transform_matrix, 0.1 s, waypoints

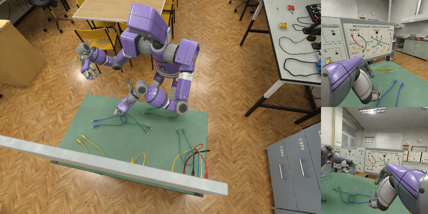R 377 -339 234, 21 62 -75, 88 21 42, 10, tips 18 29 107, 17 65 108, 6 44 74, -10 40 66. L 505 -86 198, 12 -56 -82, -99 -1 -14, 10, tips 18 -29 106, 17 -65 108, 6 -43 74, -10 -40 66. Base. Camera 789 376 1018, -43 -24 -87, -42 91 -4
right matrix: -0.419 0.883 0.211 0.377 0.753 0.207 0.624 -0.339 0.508 0.420 -0.752 0.234; gripper: 0.010; thumb: 0.018 0.029 0.107; index: 0.017 0.065 0.108; middle: 0.006 0.044 0.074; ring: -0.010 0.040 0.066
left matrix: -0.075 -0.990 0.120 0.505 -0.828 -0.005 -0.560 -0.086 0.555 -0.142 -0.819 0.198; gripper: 0.010; thumb: 0.018 -0.029 0.106; index: 0.017 -0.065 0.108; middle: 0.006 -0.043 0.074; ring: -0.010 -0.040 0.066
base: 0.000 0.000 0.000

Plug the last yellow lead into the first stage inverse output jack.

right matrix: -0.416 0.885 0.209 0.378 0.751 0.204 0.628 -0.342 0.513 0.418 -0.749 0.232; thumb: 0.018 0.029 0.108
left matrix: -0.075 -0.990 0.119 0.505 -0.830 -0.004 -0.558 -0.089 0.553 -0.141 -0.821 0.198; thumb: 0.017 -0.029 0.107; index: 0.018 -0.065 0.108; middle: 0.006 -0.043 0.073; ring: -0.010 -0.040 0.065
base: 0.011 -0.035 -0.063
